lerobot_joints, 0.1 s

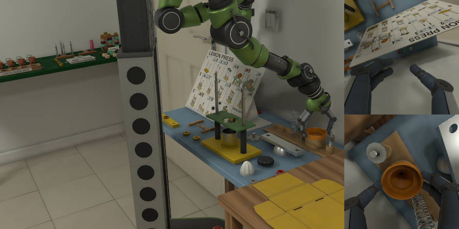R joints -27 14 48 -32 -28 -133, 518 -31 65, 0 0 -100, -100 -7 0, 73, tips 0 -45 145, 12 44 146, -12 45 146. L joints 15 -21 132 -40 -100 -112, 304 351 342, 0 0 -100, -7 100 0, 32, tips 0 25 146, 12 -24 146, -12 -24 146. Torso joints 837. Base. Camera 59 -1466 732, -5 93 -37, 100 2 -7
{"right_j1.pos": -26.7, "right_j2.pos": 13.7, "right_j3.pos": 48.1, "right_j4.pos": -32.2, "right_j5.pos": -27.6, "right_j6.pos": -133.2, "right_grip.pos": 58, "right_thumb_x.pos": 0.0, "right_thumb_y.pos": -45.3, "right_thumb_z.pos": 145.1, "right_index_x.pos": 11.5, "right_index_y.pos": 44.4, "right_index_z.pos": 146.3, "right_middle_x.pos": -11.5, "right_middle_y.pos": 44.9, "right_middle_z.pos": 146.2, "left_j1.pos": 14.7, "left_j2.pos": -20.6, "left_j3.pos": 132.2, "left_j4.pos": -39.7, "left_j5.pos": -99.9, "left_j6.pos": -112.1, "left_grip.pos": 25, "left_thumb_x.pos": 0.0, "left_thumb_y.pos": 25.1, "left_thumb_z.pos": 145.6, "left_index_x.pos": 11.5, "left_index_y.pos": -24.1, "left_index_z.pos": 146.5, "left_middle_x.pos": -11.5, "left_middle_y.pos": -24.1, "left_middle_z.pos": 146.5, "t1.pos": 837.2, "forward.pos": 0.0, "left.pos": 0.0, "turn_left.pos": 0.0}

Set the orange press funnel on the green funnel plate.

{"right_j1.pos": -26.7, "right_j2.pos": 13.5, "right_j3.pos": 48.8, "right_j4.pos": -31.7, "right_j5.pos": -28.0, "right_j6.pos": -133.7, "right_grip.pos": 45, "right_thumb_x.pos": 0.0, "right_thumb_y.pos": -28.2, "right_thumb_z.pos": 143.1, "right_index_x.pos": 11.5, "right_index_y.pos": 30.3, "right_index_z.pos": 145.4, "right_middle_x.pos": -11.5, "right_middle_y.pos": 29.8, "right_middle_z.pos": 145.2, "left_j1.pos": 14.7, "left_j2.pos": -20.6, "left_j3.pos": 132.2, "left_j4.pos": -39.7, "left_j5.pos": -99.9, "left_j6.pos": -112.1, "left_grip.pos": 26, "left_thumb_x.pos": 0.0, "left_thumb_y.pos": 25.4, "left_thumb_z.pos": 145.5, "left_index_x.pos": 11.5, "left_index_y.pos": -24.4, "left_index_z.pos": 146.6, "left_middle_x.pos": -11.5, "left_middle_y.pos": -24.4, "left_middle_z.pos": 146.6, "t1.pos": 837.2, "forward.pos": 0.1, "left.pos": -0.1, "turn_left.pos": 0.0}
